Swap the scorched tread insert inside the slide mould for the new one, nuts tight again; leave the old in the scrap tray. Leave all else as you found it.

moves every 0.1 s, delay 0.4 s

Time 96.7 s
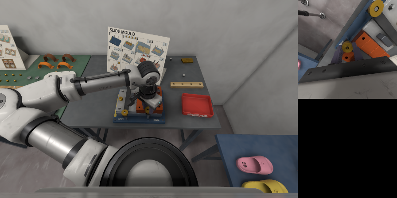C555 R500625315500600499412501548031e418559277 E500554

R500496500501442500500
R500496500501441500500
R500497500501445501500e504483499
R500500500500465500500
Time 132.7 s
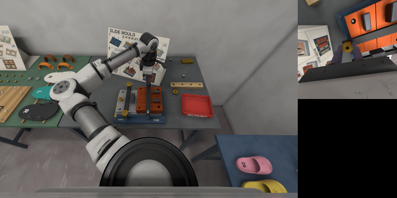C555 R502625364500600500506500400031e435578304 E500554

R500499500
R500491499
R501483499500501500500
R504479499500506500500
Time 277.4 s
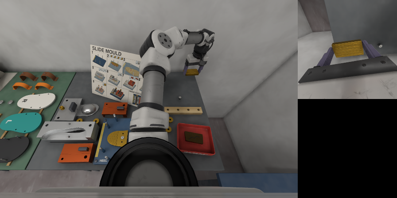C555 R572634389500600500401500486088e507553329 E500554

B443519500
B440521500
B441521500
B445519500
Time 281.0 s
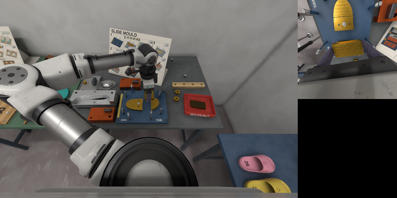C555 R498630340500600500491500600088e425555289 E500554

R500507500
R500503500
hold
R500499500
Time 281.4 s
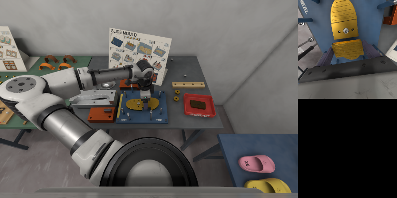C555 R496642339500600500494500600088e424561289 E500554

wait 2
R500499500500500501500
R500499500500500502500
R499499500500500503500
R499499500500500504500
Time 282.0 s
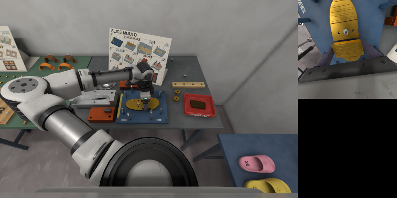C555 R497643340500600500494500600088e424562289 E500554

R499499500500500504500
R499499500500500504500
R500501500
R500503500500500501500
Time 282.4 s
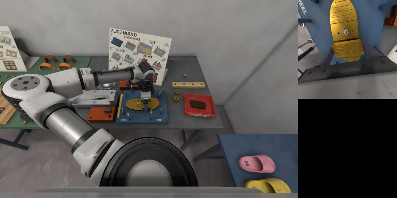C555 R496644340496600500494500600088e426561291 E500554

R501505500
R502504500500500499500
R502503500500500498500
R501501500500500497500
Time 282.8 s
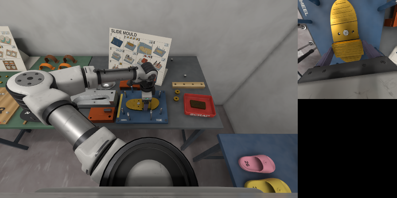C555 R496645340492600500494500600088e427560293 E500554

R501500500500500496500
R500500500500500496500
R500500499500500496500
R500500499500500496500
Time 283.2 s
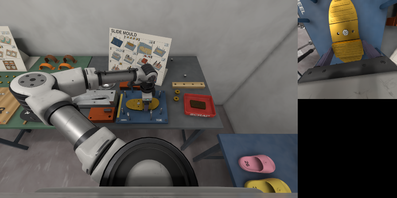C555 R497646340494600500494500600088e426562293 E500554

R500500500500500496500
R500500500500500497500
R500502500500500498500
R499504499e500499499
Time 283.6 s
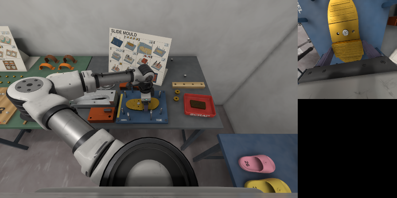C555 R497647340500600500494500600088e424564290 E500554

R499505500
R500505500
R500503500
hold
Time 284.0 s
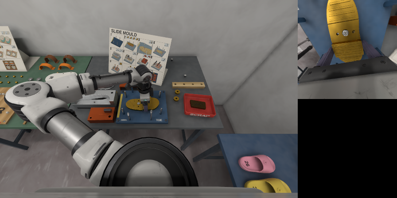C555 R497648340503600500494501600088e423566289 E500554

hold
R500500500500500500522
hold
hold
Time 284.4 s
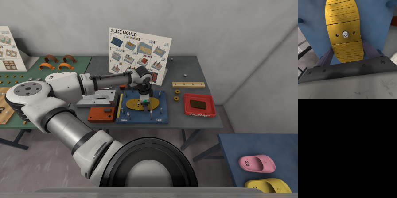C555 R497650340503600500494500600088e423566289 E500554

hold
hold
hold
hold
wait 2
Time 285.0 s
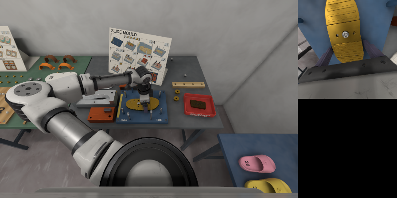C555 R497649340503600500494500600110e423566289 E500554

hold
R499491500
R497479500500500501460
R489467502500500502460
R478461503500500502460
R463466506500499501460e490479474
R450476507500500501460e488485469
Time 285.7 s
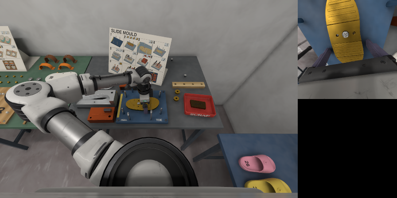C555 R496647340503600500494500600110e423564288 E500554

R443485509500500501473e487494468
R440490509e489499470
R439492510e490500472
R439492510e493500478
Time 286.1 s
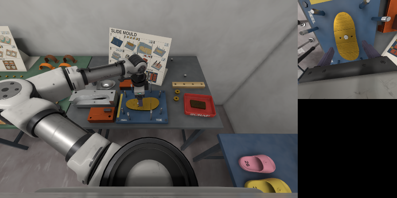C555 R485633342501600500493500600073e419557279 E500554

R440492509e495501483
R440493509e496502486
R441492509e497503490
R443492509e498502494
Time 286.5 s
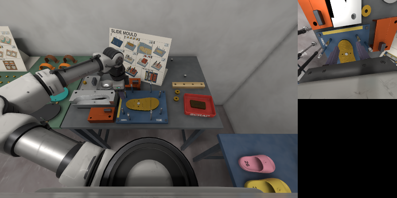C555 R460629346500600500493500600053e415557267 E500554

R450493507e499502498
R460496506e500501501
R474503504
R485509503
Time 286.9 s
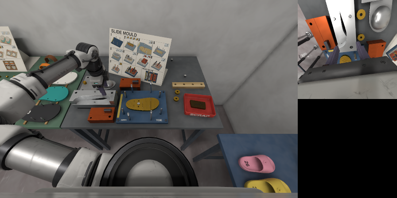C555 R436626350501600500494500600053e413558262 E500554

R493511501
R497510501
R500507500
R500504500
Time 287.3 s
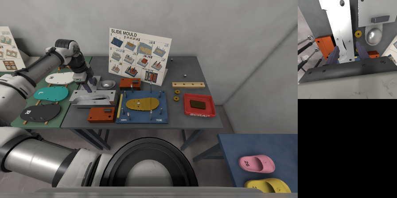C555 R421625353501600500494500600053e413559262 E500554

R500502500
hold
hold
R501500500499500500500
